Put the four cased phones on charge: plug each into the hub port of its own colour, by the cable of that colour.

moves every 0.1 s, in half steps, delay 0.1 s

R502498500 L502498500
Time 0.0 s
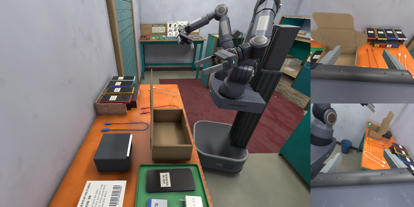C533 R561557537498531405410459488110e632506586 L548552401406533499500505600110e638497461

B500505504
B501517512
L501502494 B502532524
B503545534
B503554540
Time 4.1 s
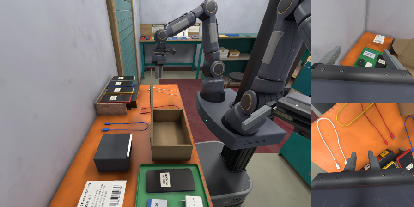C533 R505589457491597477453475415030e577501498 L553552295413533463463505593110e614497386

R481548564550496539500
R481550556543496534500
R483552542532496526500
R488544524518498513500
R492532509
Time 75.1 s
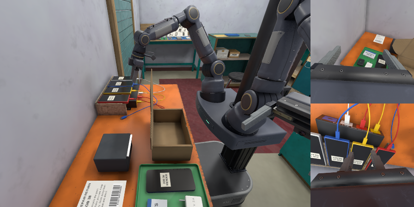C533 R467585442473596489539501408044e550509488 L553552295413533463463505593110e614496386

R481500393508444487500
R482500391510444489500
R482498391510442491500
R481502397510442491500
R482526412513440492500
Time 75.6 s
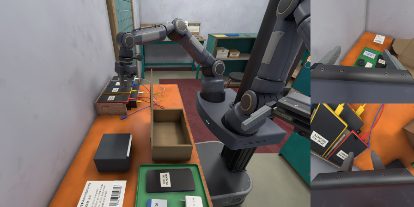C533 R461585413491599488581500441044e531523470 L553552295413533463463505593110e614497386

R487552431515440494500
R493574460513448496500
R497584483509460497500
R498568498504478499500
R500542500
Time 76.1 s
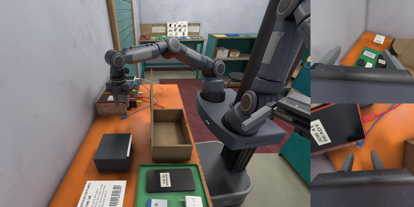C533 R459603400500600497599499483044e521542450 L553552295413533463463505593110e614497386

R502520500
R502506502
hold
hold
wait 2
R508508503502500500515
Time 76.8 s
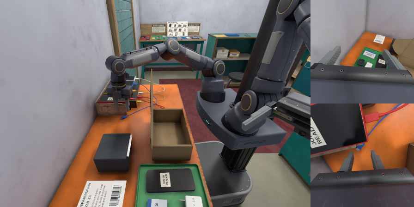C533 R459607400500600497599499484044e520544450 L553552295413533463463505593110e614497386

R511520506504500501500
R509530506504500501500
R503536505
R502538502
R500534502
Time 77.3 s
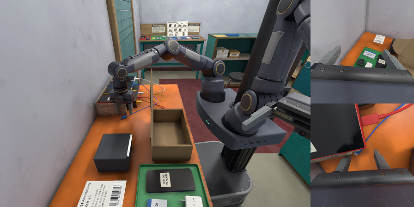C533 R460614401500600500599500484059e520544451 L553552295413533463463505593110e614497386

R502528500
R502524502
R502514502
hold
hold
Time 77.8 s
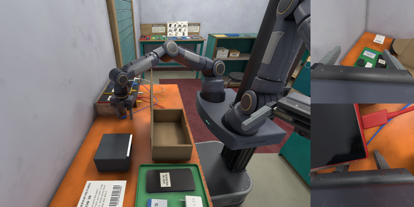C533 R460620401500600500599500484059e519547451 L553552295413533463463505593110e614497386

R502498500500500500460
R502498500500500500460
R502498500500500500460
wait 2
R502498502500500500460
R502498502500500500471
hold
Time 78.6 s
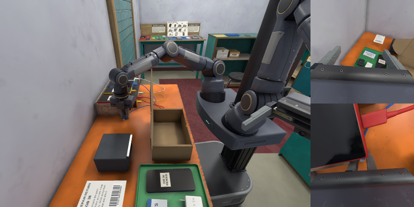C533 R460620401500600500599500484019e519547451 L553552295413533463463505593110e614497386

hold
hold
hold
hold
R511478496500502500500
R522454490500504500500
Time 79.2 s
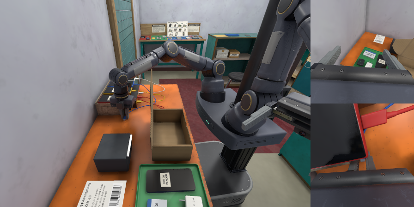C533 R460620401500600500599500484015e519547451 L553552295413533463463505593110e614497386

R530424489500516500500
R535406500500530500500
R538404525500544500500e531434536
R544418554500554500500e533430558
R543438580500562500500e540428574
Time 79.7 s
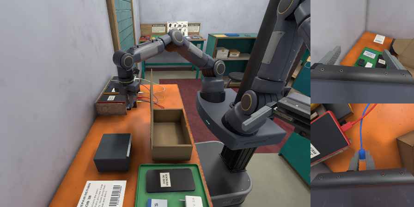C533 R469599402500600500591500458015e525534454 L553552295413533463463505593110e614496386

R541460594500562498500e546434575
R539478604498564498500
R536492610498564498500
R532500611500560498500
R528502610502556500500
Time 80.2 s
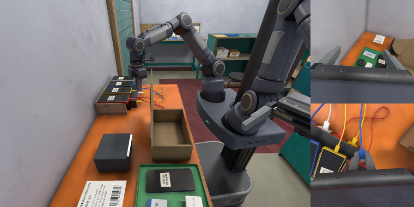C533 R479591429500600499553499415015e538516474 L553552295413533463463505593110e614496386

R526504608500552500500
R526506610500550500500
R524510612500544500500
R521516607500536500500
R515534602500526498500
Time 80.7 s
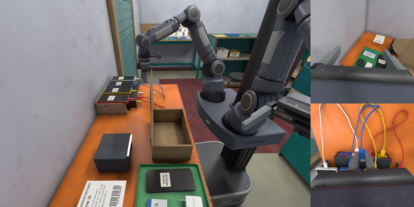C533 R486594458499600499510499400015e551508489 L553552295413533463463505593110e614496386

R508552586502514498500
R493574556502506500500
R482582521
R481566503
R486544500
